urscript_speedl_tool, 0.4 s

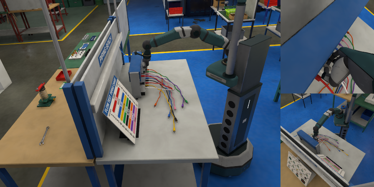R -38 795 1459, -14 79 -60, 2 61 79, 1, tips 17 36 106, 19 58 108, 6 46 62. Base. Camera 964, -5 55 83, 100 9 0

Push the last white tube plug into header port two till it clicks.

speedl(in_tool([0.014, 0.001, 0.001, 0.00, 0.00, 0.00]), a=5)
rq_move(255)
set_thumb([0.000, 0.000, 0.000])
set_index([0.000, 0.000, 0.000])
set_middle([0.000, 0.000, 0.000])
set_base([0.000, 0.000, 0.000])
